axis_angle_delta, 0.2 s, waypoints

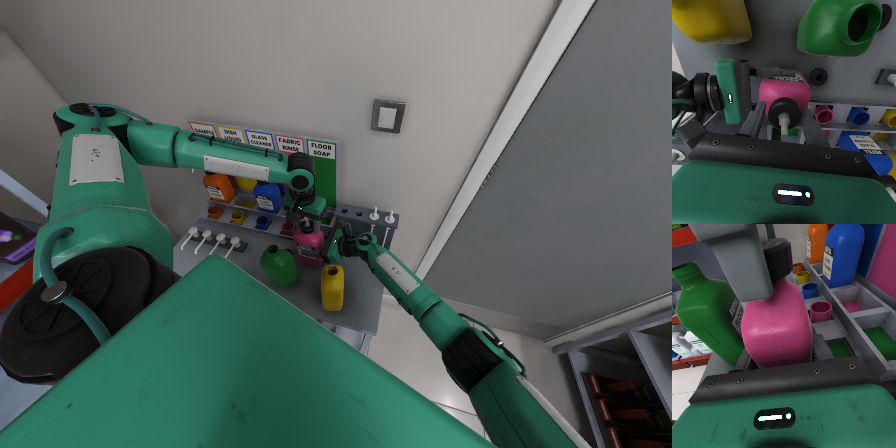R 456 374 88, -27 91 -30, 96 28 -1, 62. L 456 369 185, 0 1 -100, -19 98 1, 53. Base. Camera 120 46 739, 54 35 -76, 55 -84 0

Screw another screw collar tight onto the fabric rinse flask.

right position: 0.0 0.0 0.0; gripper: 5.7
left position: 0.0 0.1 0.0; rotation: -0.06 0.06 -1.00 1.0; gripper: 5.9
base: 0.0 0.0 0.0
